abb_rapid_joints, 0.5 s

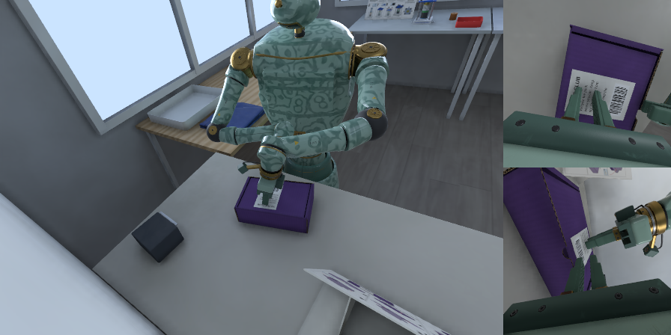R joints 56 21 -96 123 6 -120 37, 459 -17 884, 97 10 -22, 22 2 98, 12. L joints 88 11 -81 72 110 -97 4, 566 -4 873, 3 -20 -98, -100 -8 -1, 20. Torso joints 263. Base. Camera 1076 256 1508, -66 -38 -65, -37 91 -15
T_ROB_R: MoveAbsJ [55.7,20.7,-95.6,122.6,5.8,-119.7,37.1], vmax, fine, tool0;
T_ROB_R: g_MoveTo 12.0;
T_ROB_L: MoveAbsJ [87.8,11.0,-81.5,72.0,110.0,-96.9,3.6], vmax, fine, tool0;
T_ROB_L: g_MoveTo 19.8;
Set_torso [263.0];
Set_base [0.0,0.0,0.0];

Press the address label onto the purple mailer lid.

T_ROB_R: MoveAbsJ [77.0,43.3,-105.1,135.2,8.6,-86.4,28.0], vmax, fine, tool0;
T_ROB_R: g_MoveTo 19.0;
T_ROB_L: MoveAbsJ [88.5,14.4,-83.1,83.6,110.9,-97.3,12.3], vmax, fine, tool0;
